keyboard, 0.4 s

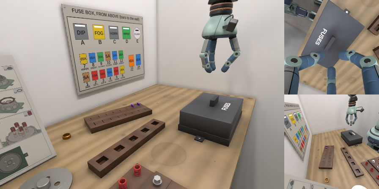R 232 83 499, 1 100 -1, -80 2 59, 34, tips 0 -25 147, 22 12 147, -21 12 146. Base. Camera 282, -1 31 95, 100 4 0

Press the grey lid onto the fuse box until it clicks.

esc
